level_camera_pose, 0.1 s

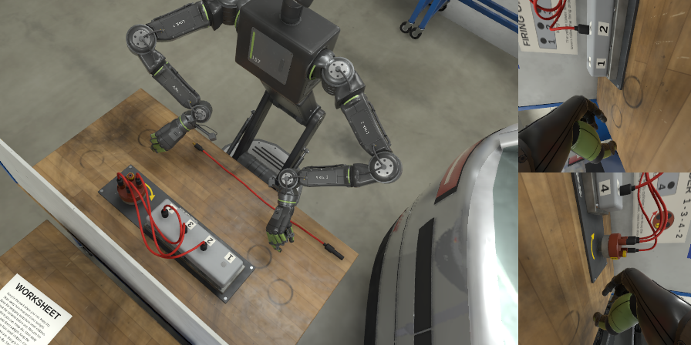R -214 1281 840, -63 72 30, -43 1 -90, 20, tips 15 22 124, 15 71 125, 7 43 74, -10 40 66, -21 39 60. L 244 1281 475, 46 70 -55, 76 1 65, 23, tips 15 -20 124, 15 -73 126, 6 -44 74, -10 -40 66, -21 -39 59. Base. Camera 1369, 11 86 50, 99 -12 0
R446820460437572530457501410020t500500500i500500500m500500500r500500500l500500500 L561820369546570445576501565023t500500500i500500500m500500500r500500500l500500500 B500500500

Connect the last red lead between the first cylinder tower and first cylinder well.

R446821460437572530457501410020m499500500 L560820369546570445576500565023m500500499r500500499l499500500 B488510500
